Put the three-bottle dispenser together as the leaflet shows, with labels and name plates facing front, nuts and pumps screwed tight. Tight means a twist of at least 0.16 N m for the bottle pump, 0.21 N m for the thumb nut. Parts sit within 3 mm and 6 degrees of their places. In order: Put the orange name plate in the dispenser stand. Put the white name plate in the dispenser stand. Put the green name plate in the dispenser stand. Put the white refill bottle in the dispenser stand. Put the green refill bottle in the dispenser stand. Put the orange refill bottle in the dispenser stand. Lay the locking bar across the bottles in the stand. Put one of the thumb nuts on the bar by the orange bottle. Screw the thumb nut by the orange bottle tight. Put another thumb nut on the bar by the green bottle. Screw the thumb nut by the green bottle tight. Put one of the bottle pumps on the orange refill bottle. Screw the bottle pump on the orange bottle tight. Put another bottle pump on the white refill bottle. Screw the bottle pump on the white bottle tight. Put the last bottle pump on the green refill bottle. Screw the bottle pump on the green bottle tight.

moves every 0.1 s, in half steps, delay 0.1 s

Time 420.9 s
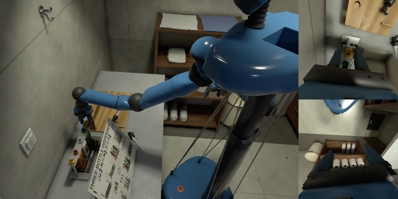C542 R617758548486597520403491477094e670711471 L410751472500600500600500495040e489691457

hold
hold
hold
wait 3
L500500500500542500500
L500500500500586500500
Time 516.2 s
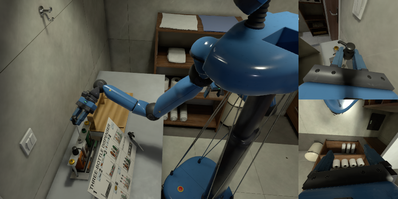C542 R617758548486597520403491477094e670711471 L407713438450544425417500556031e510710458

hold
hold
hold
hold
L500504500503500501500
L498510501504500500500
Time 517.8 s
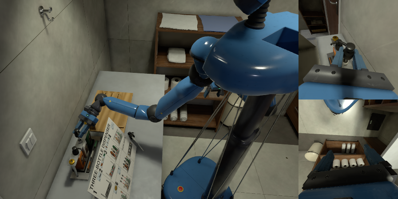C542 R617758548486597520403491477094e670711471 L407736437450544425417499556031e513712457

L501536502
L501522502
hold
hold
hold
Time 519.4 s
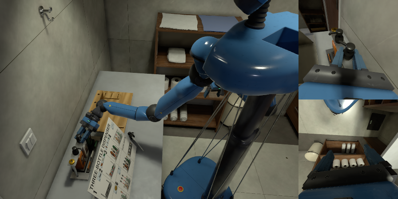C542 R617758548486597520403491477094e670711471 L407748437450544426417499556031e512711457

hold
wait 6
L500500500500500500512
hold
hold
hold
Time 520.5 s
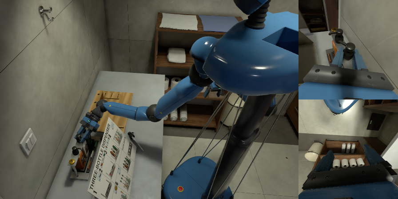C542 R617758548486597520403491477094e670711471 L407748437449544426417499556031e512711457

hold
hold
L500498500502500499500
L500500500506496495500
L503504501517492490500
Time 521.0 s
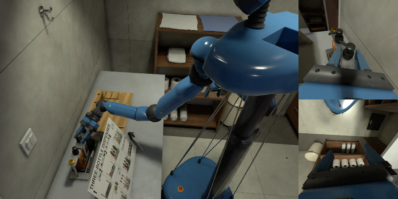C542 R617758548486597520403491477094e670711471 L407748437450545426417499556043e512711457

L503504501531484481500
L503500501542476476500
L504500503548470475500
L504500503551470476500
L502498504551468481500
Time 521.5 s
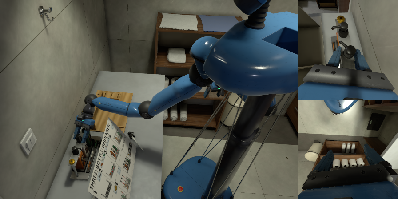C542 R617758548486597520403491477094e670711471 L407749438475576440407499537043e502704456

L502498504550466485500
L502498504549464491500
L502498504548462493500
L501498502545458497500
L501498502539454499500
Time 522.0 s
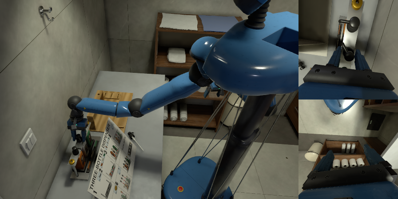C542 R617758548486597520403491477094e670711471 L408749439499597478400499503043e489693448

L501498502532448503500
L500498500522448505500
L500498500512462503500
L501498502505476502476
hold
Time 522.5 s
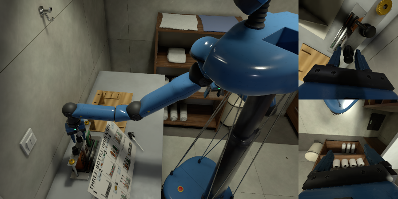C542 R617758548486597520403491477094e670711471 L408748439500600500408500462043e488691441

L500502500500498500500
hold
hold
hold
hold
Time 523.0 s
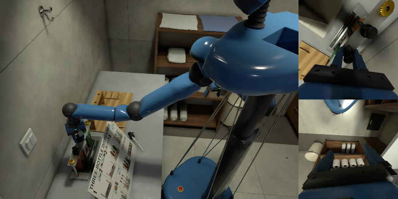C542 R617758548486597520403491477094e670711471 L408748439500600500409500459031e488691441

hold
L502498499500536500500
L502498499500574500500
L500498500500586500500
L500498500500580500500
L500498500500550500500
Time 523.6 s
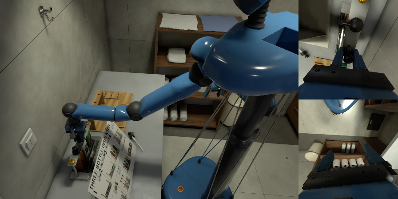C542 R617758548486597520403491477094e670711471 L408748439500600500400500510031e488691441

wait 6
L500496500
hold
hold
L500496500501456502500
L500496500501412502500
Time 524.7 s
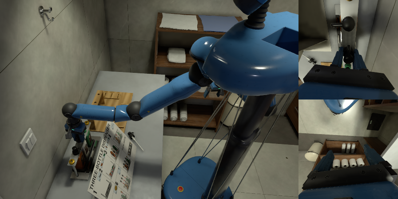C542 R617758548486597520403491477094e670711471 L408748439501600500403500524031e488691441

L500496500500400500500
L500496500500404500500
L500498500500426500500
L500498500500452500500
L502500499500464500500
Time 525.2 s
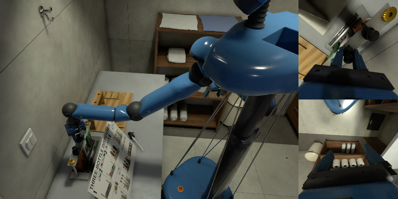C542 R617758548486597520403491477094e670711471 L408748439500600500414500449031e488691441

L502500499500466500500
L502500499500466500500
L500500500500514500500
hold
hold
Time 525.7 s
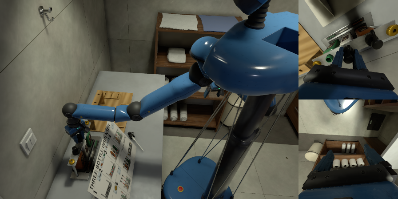C542 R617758548486597520403491477094e670711471 L408748439500600500428500430031e488692441

hold
hold
L500500500500464500500
L500500500500426500500
L500500500500416500500
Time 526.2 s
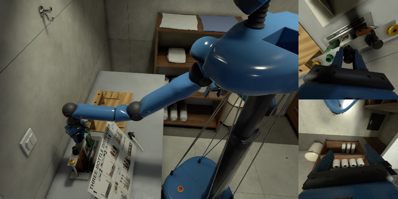C542 R617758548486597520403491477094e670711471 L408748439500600500440500420031e488691441

L503500501500416500500
L503498501500414500500
L500498500500420500500
L500500500500452500500
L500500500500484500500
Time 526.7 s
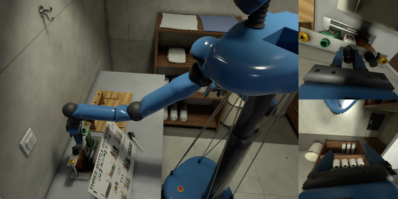C542 R617758548486597520403491477094e670711471 L408748439500600500512500401031e488692441

hold
hold
L500498500500542500500
L500498500500586500500
L502500499500600500500
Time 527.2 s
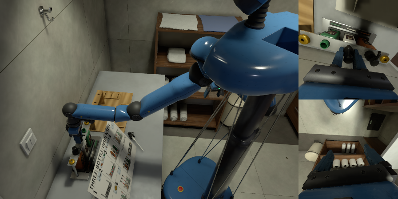C542 R617758548486597520403491477094e670711471 L408748439500600500492500400031e488692441

L502500499500598500500
L500500500500598500500
L500500500500600500500
L500500500500600500500
L500500500500598500500
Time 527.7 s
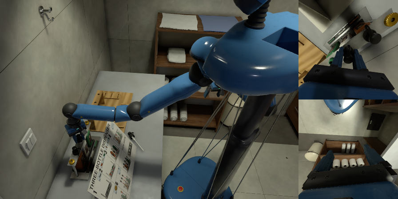C542 R617758548486597520403491477094e670711471 L408748439500600500419500441031e488692441

L500500500500600500500
L500500500500600500500
L500500500500600500500
L500500500500600500500
L500500500500600500500
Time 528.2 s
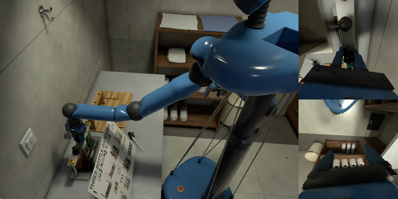C542 R617758548486597520403491477094e670711471 L408749439500600500409500541031e487691441

L500500500501600502500
L500500500501600502500
L500500500500592500540
L498500501500556500540
L500498500501520502540
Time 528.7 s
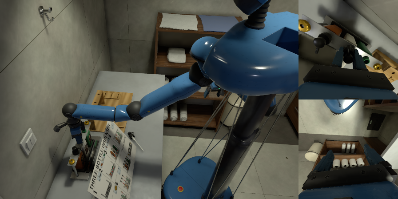C542 R617758548486597520403491477094e670711471 L408749439501600500475500597031e488691441

L500500500501504502540
L500500500500500500540
hold
hold
hold
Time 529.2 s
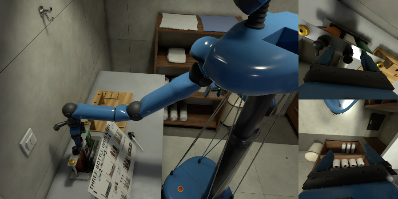C542 R617758548486597520403491477094e670711471 L408749439500600500479500598080e488691441

L500498500500492500500
L500490500500454500500
L500482500500414500500
L502484499500396500500
L500494500500394500500
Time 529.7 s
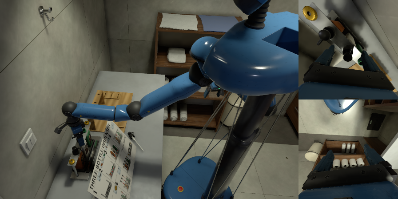C542 R617758548486597520403491477094e670711471 L408746439500600500438500579083e488691441

L500500500500394500500
L500500500500394500500
L500500500500394500500
L500500500500394500500
L502498499500394500500
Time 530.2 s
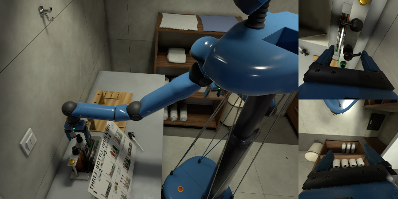C542 R617758548486597520403491477094e670711471 L408746439500600500401500489083e488691441

L502498499500392500500
L500500500500392500500
L500500500500394500500
L500500500500394500500
L500502500500394500460
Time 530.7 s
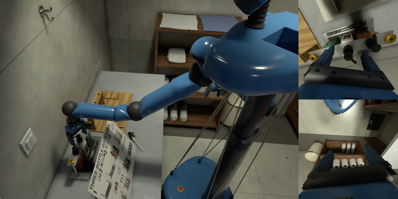C542 R617758548486597520403491477094e670711471 L408746439500600500449500414083e488691441

L500510500500394500500
L500516500500402500460
L500512500500438500500
L500504500500478500460
L500500500500498500460
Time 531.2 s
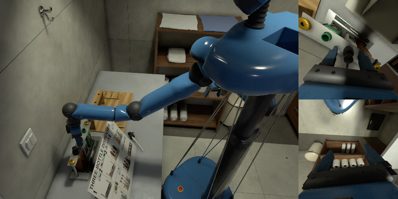C542 R617758548486597520403491477094e670711471 L408749439500600500535500406057e488691441

L500498500500502500470
hold
hold
hold
hold
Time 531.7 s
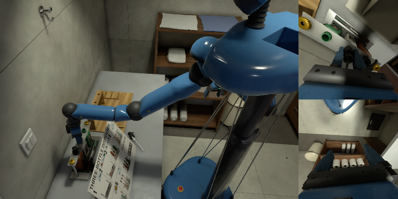C542 R617758548486597520403491477094e670711471 L408749439500600500535500406031e487691441

hold
L500500500500546500500
L500500500500590500500
L503500501500604500500
L500500500500606500500
L500500500500608500500
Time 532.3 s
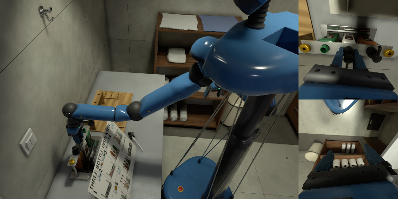C542 R617758548486597520403491477094e670711471 L408749439500600500471499404031e488691441

L500500500500606500500
L500500500500606500500
L500500500500608500500
L500500500500606500500
L500500500500606500500
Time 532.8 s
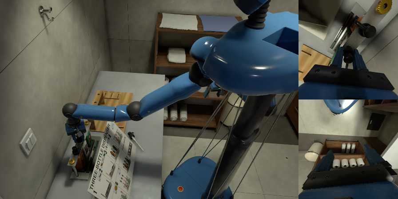C542 R617758548486597520403491477094e670711471 L408749439500600500403500475031e488691441

L500500500500608500500
L500500500500608500500
L500500500500606500500
L500500500500606500500
L500500500500606500500
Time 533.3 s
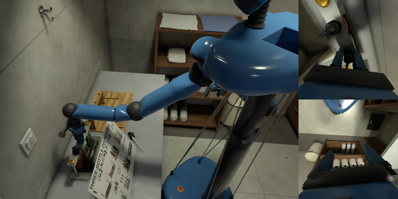C542 R617758548486597520403491477094e670711471 L408749439500600500428500570031e488691441

L500500500500598500540
L500500500500562500540
L500500500500522500540
L500500500500502500540
L500500500500498500538
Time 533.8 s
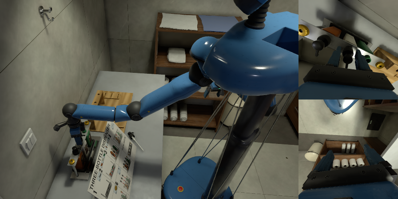C542 R617758548486597520403491477094e670711471 L408749439500600500479500598045e488691441

hold
hold
hold
hold
hold
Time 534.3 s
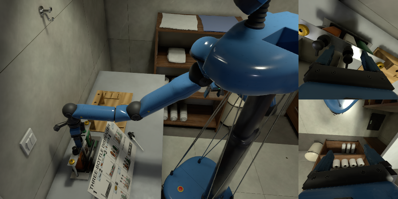C542 R617758548486597520403491477094e670711471 L408749439500600500478500597083e488691441

L500498500500494500500
L500488500500458500500
L500480500500418500500
L502486499500400500500
L500494500500398500500
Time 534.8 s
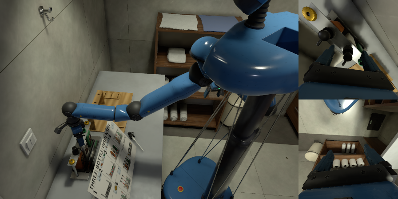C542 R617758548486597520403491477094e670711471 L408747439500600500440500580083e487691441

L500500500500398500500
L500500500500398500500
L500500500500398500500
L500498500500400500500
L502498499500398500500
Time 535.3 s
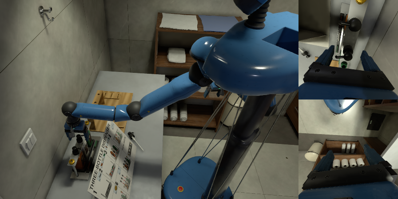C542 R617758548486597520403491477094e670711471 L408746439500600500400500494083e488691441

L502500499500398500500
L500500500500398500500
L500500500500398500500
L501500502500398500500
L501500502500398500500
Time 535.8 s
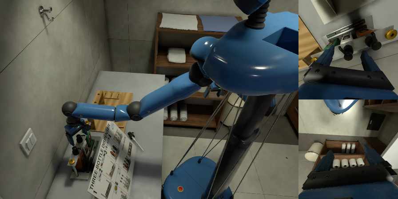C542 R617758548486597520403491477094e670711471 L408746439500600500441500419083e488691441

L500498500500398500500
L500498500500400500500
L500500500500398500500
L500500500500398500500
L500500500500398500500
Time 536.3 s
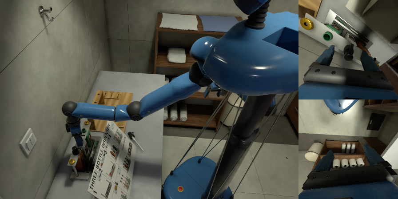C542 R617758548486597520403491477094e670711471 L408746439500600500534500406083e488691441

L500500500500398500500
L500498500500398500500
L500498500500398500500
L502500499501398502500
L502500499501398502500
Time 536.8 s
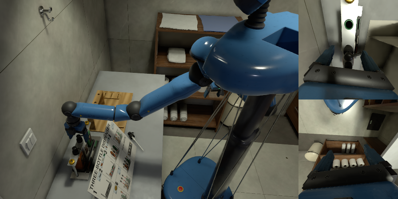C542 R617758548486597520403491477094e670711471 L408746439500600500599500486083e487691441

L500500500500398500500
L500498500500400500500
L500498500500398500500
L500502500500398500460
L500510500500398500500
